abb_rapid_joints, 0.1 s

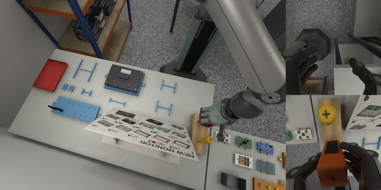R joints 89 -7 -120 53 -64 16 -116, 607 25 180, 0 0 -100, 0 -100 0, 38, tips 0 -29 145, 23 22 146, 0 26 146, -23 24 147. L joints 85 47 -125 127 -60 -25 -22, 330 226 129, -1 0 -100, 99 -11 -1, 69, tips 0 44 145, 23 -43 147, 0 -43 147, -23 -43 147. Torso joints 924. Base. Camera 782 -214 789, -33 -11 -94, -26 97 -2
T_ROB_R: MoveAbsJ [88.9,-7.0,-120.2,53.0,-64.1,16.3,-115.8], vmax, fine, tool0;
T_ROB_R: g_MoveTo 37.5;
T_ROB_R: Set_thumb [0.0,-28.9,144.8];
T_ROB_R: Set_index [23.0,22.5,146.2];
T_ROB_R: Set_middle [0.0,26.3,146.3];
T_ROB_R: Set_ring [-23.0,24.2,146.6];
T_ROB_L: MoveAbsJ [84.7,47.2,-124.8,126.8,-59.7,-24.9,-22.3], vmax, fine, tool0;
T_ROB_L: g_MoveTo 68.8;
T_ROB_L: Set_thumb [0.0,44.0,145.1];
T_ROB_L: Set_index [23.0,-42.5,146.9];
T_ROB_L: Set_middle [0.0,-42.5,146.9];
T_ROB_L: Set_ring [-23.0,-42.5,146.9];
Set_torso [923.7];
Set_base [0.0,0.0,0.0];

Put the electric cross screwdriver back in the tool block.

T_ROB_R: MoveAbsJ [89.0,-7.0,-120.2,53.0,-64.2,16.3,-115.8], vmax, fine, tool0;
T_ROB_R: g_MoveTo 40.0;
T_ROB_R: Set_thumb [0.0,-30.2,143.9];
T_ROB_R: Set_index [23.0,24.3,146.3];
T_ROB_R: Set_middle [0.0,28.3,146.4];
T_ROB_R: Set_ring [-23.0,26.0,146.7];
T_ROB_L: g_MoveTo 69.2;
T_ROB_L: Set_thumb [0.0,44.5,145.1];
Set_base [0.1,-0.1,0.0];
